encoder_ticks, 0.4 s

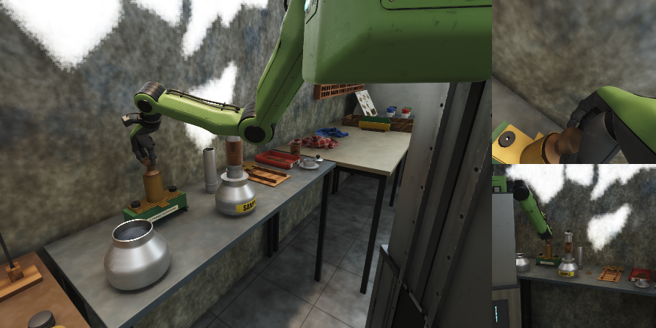R joints 19 27 89 -82 31, 546 -417 223, -10 -12 -99, 80 -60 -1, 36, tips 15 21 124, 24 71 125, 5 73 124, -10 43 56. Torso joints 909. Base. Camera 179 321 480, 7 -94 -34, -100 -7 -2
2265,2360,3061,1110,2399,36,15,21,124,24,71,125,5,73,124,-10,43,56,909,0,0,2048

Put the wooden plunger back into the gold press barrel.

2264,2360,3061,1112,2399,50,15,11,124,24,81,125,5,83,125,-10,42,58,909,0,0,2048
